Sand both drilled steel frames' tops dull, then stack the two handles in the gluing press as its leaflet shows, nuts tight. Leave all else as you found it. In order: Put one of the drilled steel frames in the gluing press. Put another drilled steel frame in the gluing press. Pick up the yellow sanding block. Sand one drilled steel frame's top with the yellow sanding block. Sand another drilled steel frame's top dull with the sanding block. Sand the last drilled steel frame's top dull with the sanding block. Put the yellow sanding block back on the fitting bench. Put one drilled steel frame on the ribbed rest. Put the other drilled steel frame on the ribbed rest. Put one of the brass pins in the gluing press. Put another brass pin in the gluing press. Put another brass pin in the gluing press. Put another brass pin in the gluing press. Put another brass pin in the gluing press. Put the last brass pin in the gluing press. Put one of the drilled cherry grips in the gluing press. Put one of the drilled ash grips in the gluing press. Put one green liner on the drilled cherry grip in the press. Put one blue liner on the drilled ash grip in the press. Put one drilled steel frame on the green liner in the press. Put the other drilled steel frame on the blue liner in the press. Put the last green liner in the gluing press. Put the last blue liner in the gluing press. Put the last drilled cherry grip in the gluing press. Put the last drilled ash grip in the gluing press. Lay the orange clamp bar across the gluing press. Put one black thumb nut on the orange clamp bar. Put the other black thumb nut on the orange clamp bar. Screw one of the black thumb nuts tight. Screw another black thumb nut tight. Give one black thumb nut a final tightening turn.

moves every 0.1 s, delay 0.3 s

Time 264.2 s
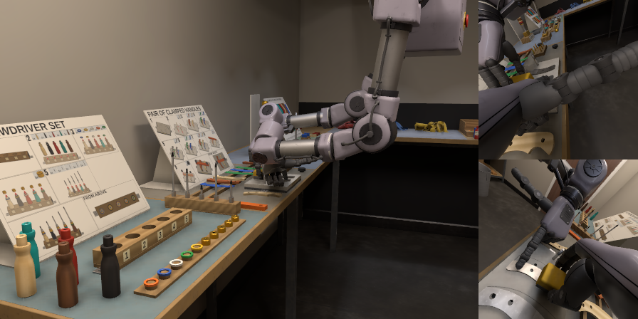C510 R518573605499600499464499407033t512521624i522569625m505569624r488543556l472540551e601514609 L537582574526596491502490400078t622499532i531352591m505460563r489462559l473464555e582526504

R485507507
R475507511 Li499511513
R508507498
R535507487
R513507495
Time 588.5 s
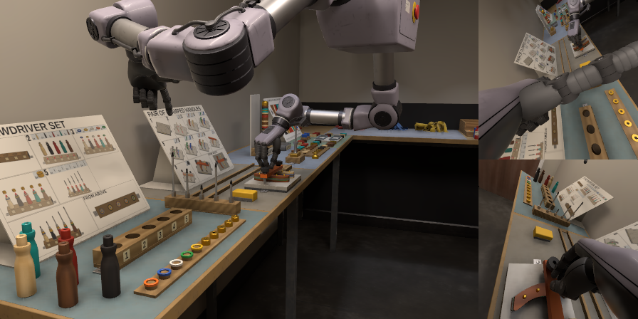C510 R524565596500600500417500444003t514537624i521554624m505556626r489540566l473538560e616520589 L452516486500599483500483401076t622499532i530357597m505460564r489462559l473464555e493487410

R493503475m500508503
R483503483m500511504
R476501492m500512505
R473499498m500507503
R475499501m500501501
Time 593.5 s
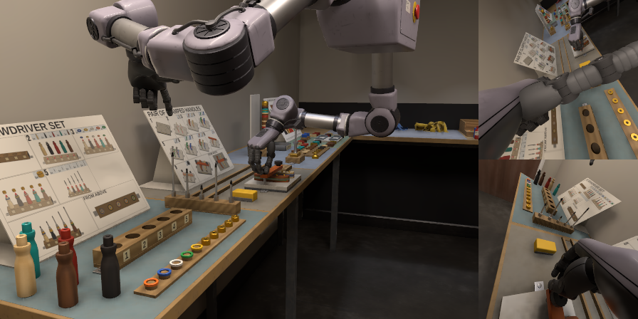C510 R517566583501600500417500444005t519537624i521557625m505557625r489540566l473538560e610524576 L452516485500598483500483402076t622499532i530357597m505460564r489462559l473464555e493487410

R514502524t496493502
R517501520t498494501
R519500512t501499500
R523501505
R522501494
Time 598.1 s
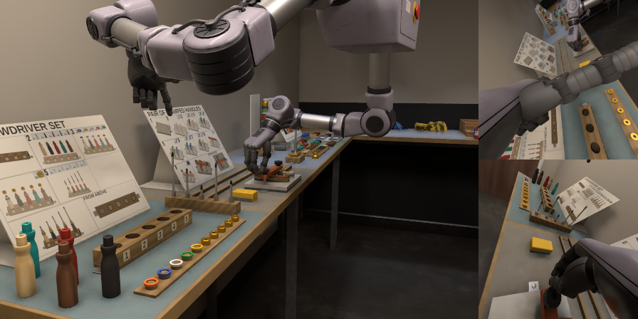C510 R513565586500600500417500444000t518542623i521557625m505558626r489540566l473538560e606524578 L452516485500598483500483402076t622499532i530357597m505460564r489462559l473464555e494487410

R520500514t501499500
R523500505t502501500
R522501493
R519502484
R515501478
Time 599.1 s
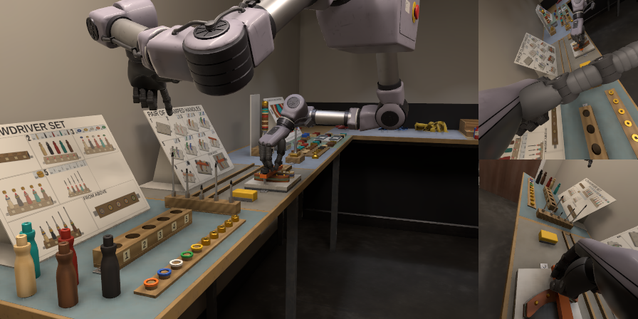C510 R527565591500600501417500444001t515537625i521556625m505551622r489540566l473538560e621519585 L452516486500599483500483401076t622499532i530357597m505460564r489462559l473464555e494487410

R474500498m500506502
R475499501m500502500
R478499509m500498498
R482499519m500496498
R491499526t493499500
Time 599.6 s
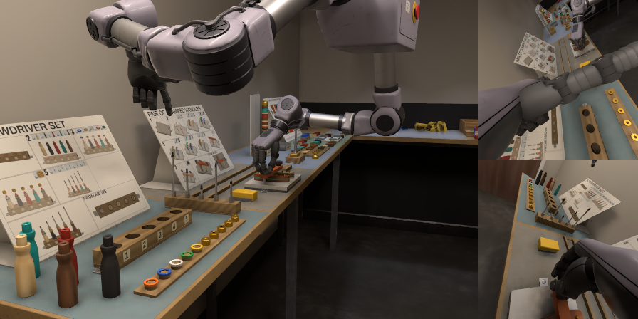C510 R520566583500600500417500444006t516537625i521556625m505560627r489540566l473538560e613524576 L452516485500598483500483402076t622499532i530357597m505460564r489462559l473464555e493487410

R503500526t493494501
R506502517t495493501
R501501508t498494501
R497500502t501499500
Rt502501500
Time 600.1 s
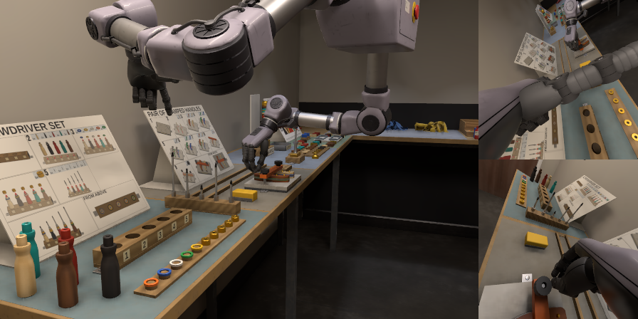C510 R513566591500600500417500444001t514541624i521557625m505557625r489540566l473538560e606523582 L452516485500599483500483401076t622499532i530357597m505460564r489462559l473464555e493487410

Rt502501500
hold
hold
R502500499
R504500499
R509500506
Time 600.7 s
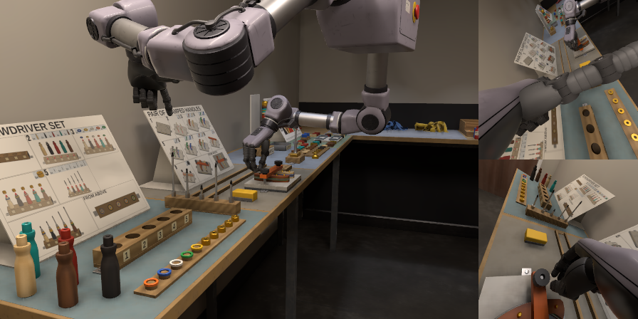C510 R513566593500600500417500444005t514537624i521557625m505557625r489540566l473538560e606523584 L452516485500598483500483402076t622499532i530357597m505460564r489462559l473464555e493487410

R514500513
R520500513
R523500505
R521500494
R519501484
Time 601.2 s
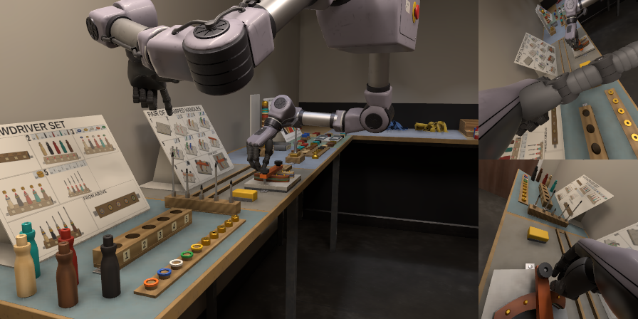C510 R518566596500600500417500444005t514537624i521557625m505557625r489540566l473538560e609522586 L452516485500599483500483401076t622499532i530357597m505460564r489462559l473464555e493487410

R515502478
R511502476i500503501
R503503474
R493503475m500507504
R482502483m500509505
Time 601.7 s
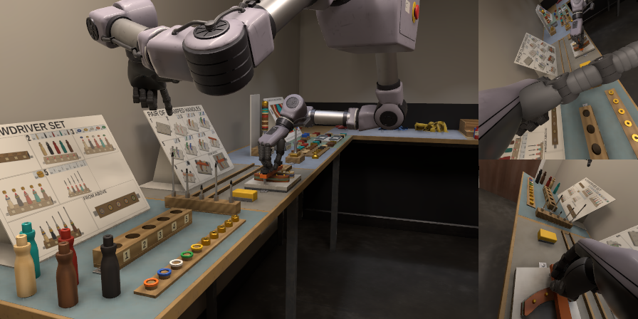C510 R527565592500600501417500444002t514537624i521556625m505551623r489540566l473538560e620519586 L452516486500599483500483401076t622499532i530357597m505460564r489462559l473464555e493487410

R476501492m500511505
R474499498m500505502
R475499501m500502500
R478500509t500501500m500497499
R481499519
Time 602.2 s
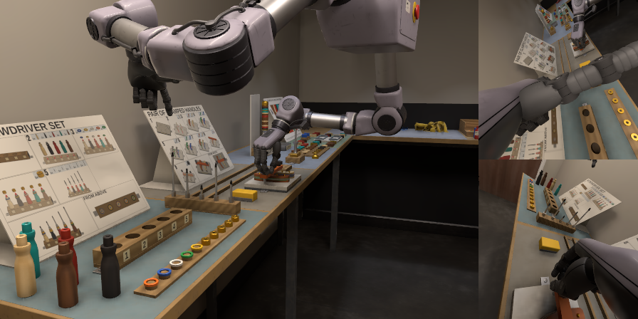C510 R521566583500600500417500444006t514537624i521557626m505559627r489540566l473538560e616523577 L452516485500598483500483402076t622499532i530357597m505460564r489462559l473464555e494487410

R491499527t494501500m500497499
R503500527t492495501
R506502517t495494501
R501501507t497494501
R497500501t501498501
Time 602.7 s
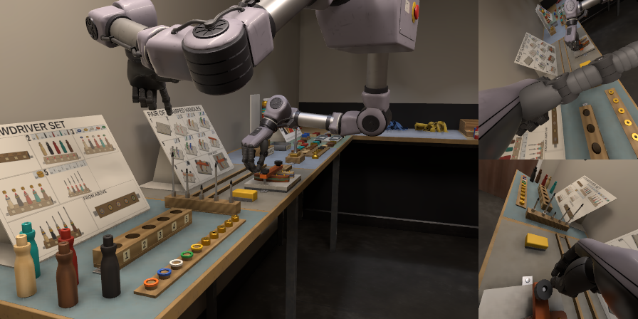C510 R513565590500600500417500444000t516543623i521557626m505557626r489540566l473538560e605524580 L452516485500599483500483401076t622499532i530357597m505460564r489462559l473464555e494487410

hold
Rt502501500
hold
hold
R502500499
R505500500
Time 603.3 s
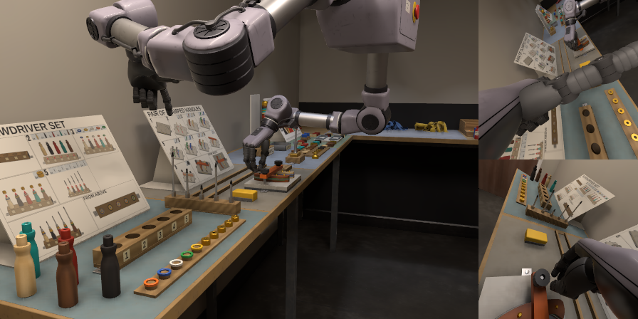C510 R513566593500600500417500444005t514537625i521557626m505557626r489540566l473538560e606523584 L452516485500598483500483402076t622499532i530357597m505460564r489462559l473464555e493487410

R509500507
R513500513
R519500512
R523501505
R523501494i500499500
R520501483
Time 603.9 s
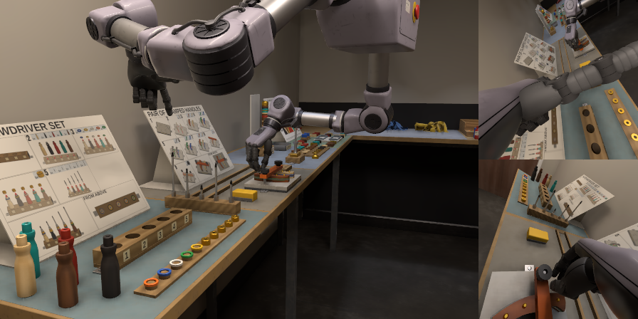C510 R517566595500600500417500444004t515537624i521557626m505557626r489540566l473538560e609522586 L452516485500599483500483401076t622499532i530357597m505460564r489462559l473464555e493487410

R515501477
R510501476
R503503474i500501500m500505502
R493503476m500508503
R483502483m500509504
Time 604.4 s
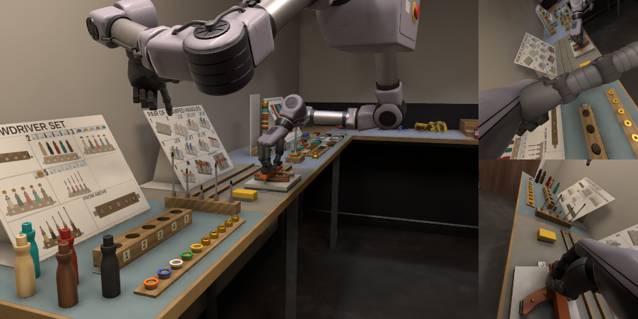C510 R526565593500600501417500444002t515537624i521556625m505552624r489540566l473538560e620519586 L452516486500599483500483401076t622499532i530357597m505460564r489462559l473464555e493487410

R476501492m500510505
R474500498m500504502
R474499501m500501500
R478499509m500497499
R482499519
